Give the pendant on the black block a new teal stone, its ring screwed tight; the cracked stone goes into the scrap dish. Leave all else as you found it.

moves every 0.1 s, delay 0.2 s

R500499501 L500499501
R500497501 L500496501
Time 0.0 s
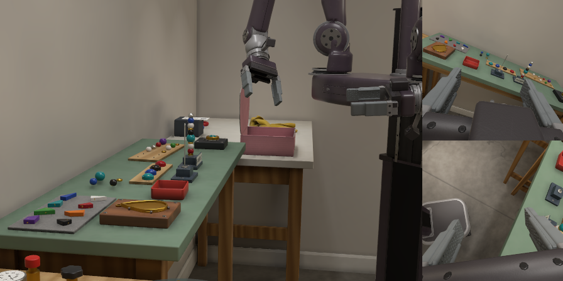C510 R537541670507577437414473457094e556431702 L576532575401507514513479597094e633462548

R500490501e501490500 L501489501e500490500
R501482501e500482500 L501482500e501483500
R501478500e500478500 L501479500e500480500
R501481500e499481500 L501481501e500482499
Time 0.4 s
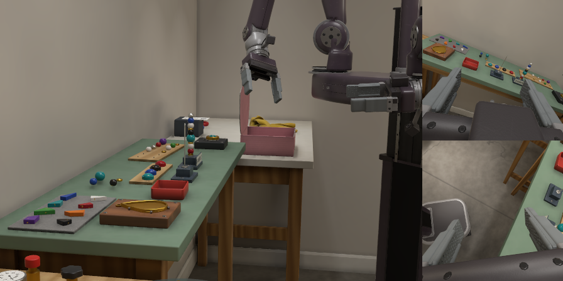C510 R537536670507577437414473457094e557427702 L576527575401507514513479597094e633457549

R500487501e497486501 L500486501e500487498
R500494501
hold
hold
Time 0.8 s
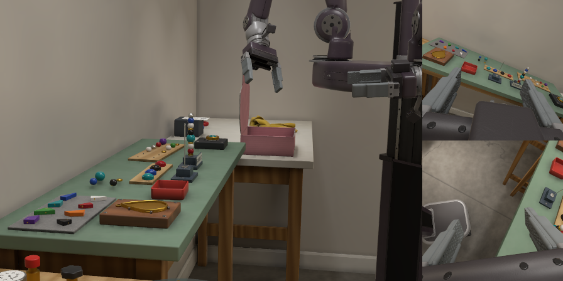C510 R537531670507577437414473457094e556421702 L576522575401507514513479597094e633452548

hold
hold
B503502500
B510507500
B520513500
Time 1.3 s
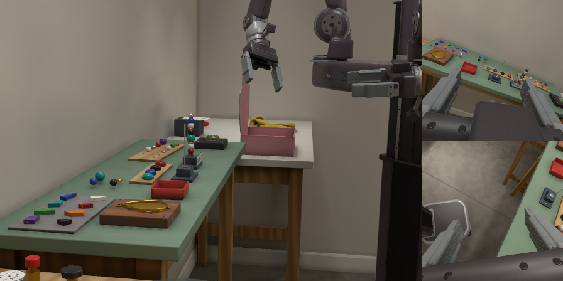C510 R537531670507577437414473457094e556421702 L576522575401507514513479597094e633452548

B528519500
B536524500
B542528501
B548532501
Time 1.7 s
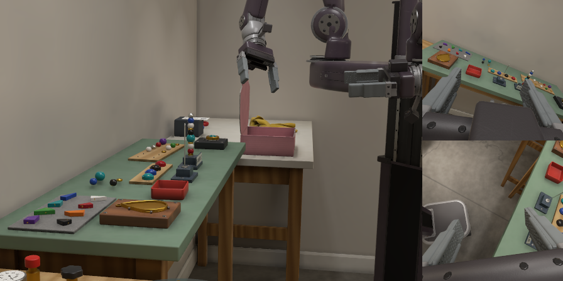C510 R531531658507577437414473457094e550421689 L570522563401507514512479597094e627452536

B552534500
B555536500
B556537501
B555537501
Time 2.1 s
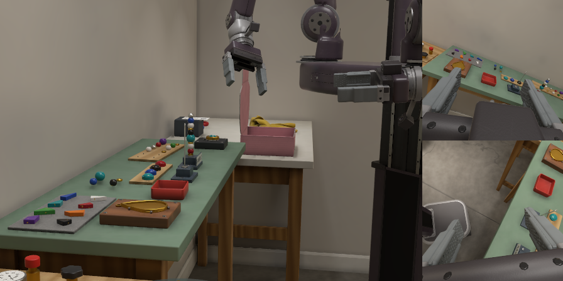C510 R519531634507577437414473457094e538421665 L559522539401507514512479597094e616452512

B554536500
B551534500
B547531500
B542528500
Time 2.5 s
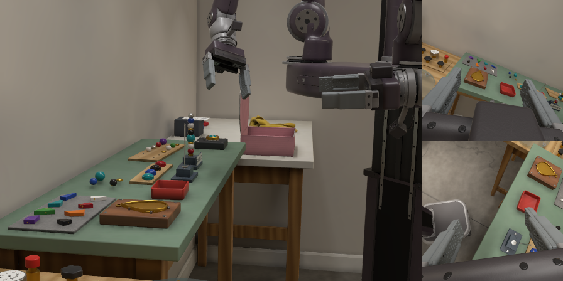C510 R507531607508577437414473457094e526421640 L547522512401507514512478597094e604452486

B536524500
B528518501
B519513501
B510507500
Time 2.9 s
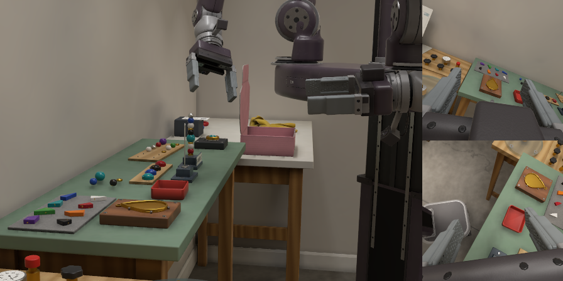C510 R499531589508577437414473457094e518421622 L539522494401507514512478597094e596452469

hold
hold
hold
hold
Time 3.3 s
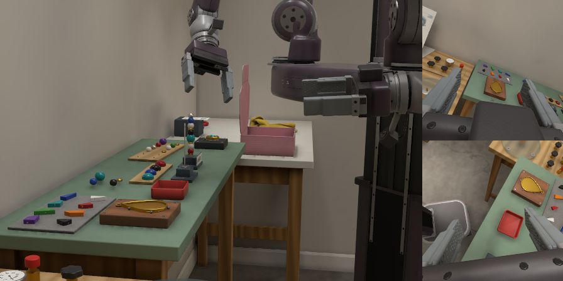C510 R498530587507577437414473457094e517421619 L538522493401506514512479597094e595452466

hold
L500500499
hold
hold
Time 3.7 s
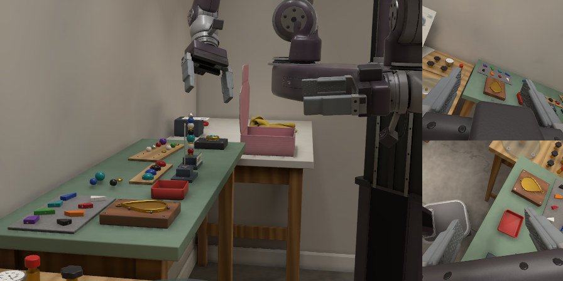C510 R498531587508577437414473457094e517421619 L537522492401507514512478597094e595452466

R501500514501506497500
R500502528502513493500
R500504542503521489500
R500505554505526486500
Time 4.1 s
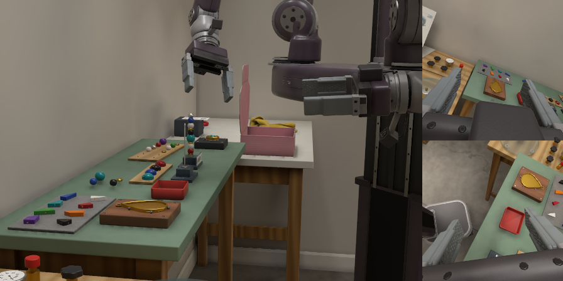C510 R498531593505578437409478465094e517421623 L538522492401507514512479597094e595452466

R500505560506527486500
R501505560507526487500
R501506561507525487500
R501507560508523488500
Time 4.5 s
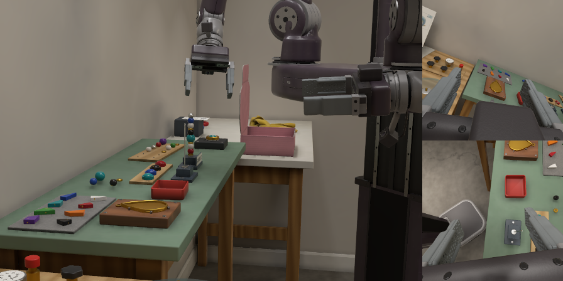C510 R498533617497582442400498502094e520421635 L538522493401507514512479597094e595452466

R501508560509521488500
R501508561509520488500
R502509561509520488500
R502510562510520488500
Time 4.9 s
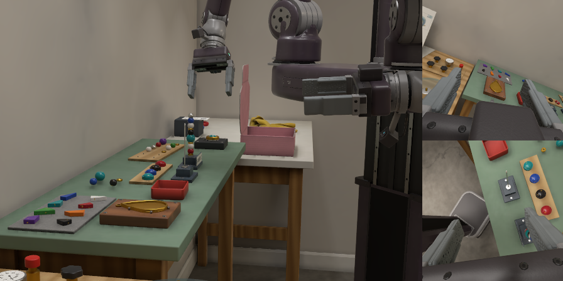C510 R498536643495588453407513534094e522424646 L538522493401507514512479597094e595452466

R502511560511520489500
R502512560511521490500
R502514561511521490500
R502515560511521490500
